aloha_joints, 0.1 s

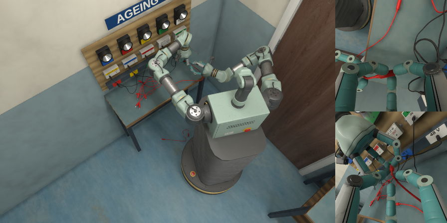R joints 82 23 -121 117 -25 -64 -56, 519 88 981, 64 77 0, 20 -17 -97, 22, tips 0 -19 146, 16 9 146, -16 9 146. L joints 95 28 -92 85 -121 110 93, 559 141 973, 0 0 -100, 31 95 0, 12, tips 0 13 131, 11 -7 131, -14 -6 132. Torso joints 352. Base. Camera -465 433 2298, 45 -6 -89, -21 -98 -3
[1.659, 0.480, -1.601, 1.475, -2.120, 1.926, 1.629, 0.08, 0.000, 0.013, 0.131, 0.011, -0.007, 0.131, -0.014, -0.006, 0.132, 1.439, 0.409, -2.104, 2.037, -0.444, -1.125, -0.972, 0.15, 0.000, -0.019, 0.146, 0.016, 0.009, 0.146, -0.016, 0.009, 0.146, 0.352, 0.000, 0.000, 0.000]

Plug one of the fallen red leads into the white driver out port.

[1.659, 0.480, -1.601, 1.475, -2.120, 1.926, 1.629, 0.00, 0.000, 0.012, 0.130, 0.007, -0.008, 0.129, -0.006, -0.003, 0.127, 1.479, 0.357, -2.116, 1.948, -0.456, -1.041, -0.975, 0.15, 0.000, -0.019, 0.146, 0.016, 0.009, 0.146, -0.015, 0.009, 0.146, 0.352, 0.000, 0.000, 0.000]
